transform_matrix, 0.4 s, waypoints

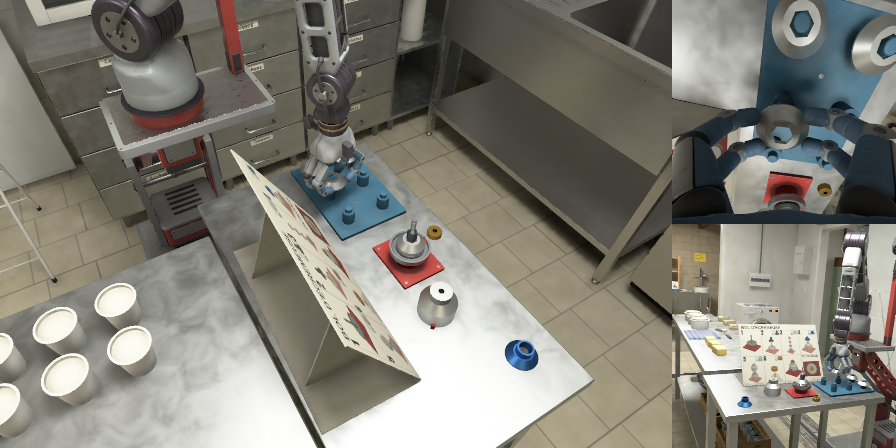R 473 261 925, 1 1 -100, -24 97 0, 41, tips 19 -30 132, 18 26 130, -18 26 130, -18 -29 131. Base. Camera 1150 -108 1657, -58 32 -75, 49 87 -1
matrix: -0.972 -0.235 0.008 0.473 -0.235 0.972 0.007 0.261 -0.009 0.005 -1.000 0.925; gripper: 0.041; thumb: 0.019 -0.030 0.132; index: 0.018 0.026 0.130; middle: -0.018 0.026 0.130; ring: -0.018 -0.029 0.131
base: 0.000 0.000 0.000

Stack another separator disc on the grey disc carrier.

matrix: -0.978 -0.210 0.000 0.569 -0.210 0.978 0.005 0.285 -0.001 0.005 -1.000 0.963; gripper: 0.026; thumb: 0.019 -0.029 0.131; index: 0.018 0.022 0.129; middle: -0.018 0.023 0.129; ring: -0.018 -0.023 0.129
